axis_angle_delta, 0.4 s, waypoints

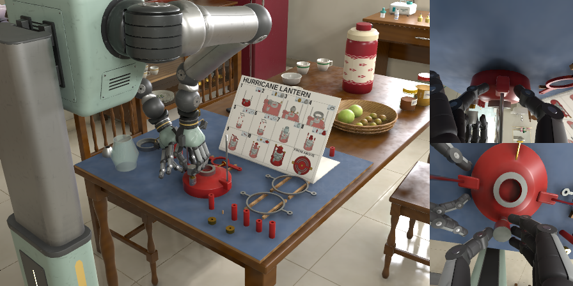R 396 9 113, 0 0 -100, 26 -97 0, 27, tips 0 -22 145, 23 20 147, 0 23 147, -23 20 147. L 463 98 60, 0 -64 -77, 100 0 0, 42, tips 0 31 145, 23 -101 131, 0 -29 146, -23 -99 132. Base. Camera -554 -956 863, 67 60 -44, 66 -75 -3

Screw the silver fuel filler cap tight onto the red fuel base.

right position: 0.0 -0.3 0.0; gripper: 1.2; thumb: 0.0 0.2 0.0; index: 0.0 -0.1 0.0; middle: 0.0 -0.3 -0.1; ring: 0.0 -0.1 0.0
left position: 0.0 0.0 0.0; rotation: 0.79 0.48 0.39 0.2; gripper: 4.1; thumb: 0.0 0.0 0.0; index: 0.0 -0.1 -0.2; middle: 0.0 0.0 0.0; ring: 0.0 -0.4 -0.4
base: 0.1 0.0 0.0
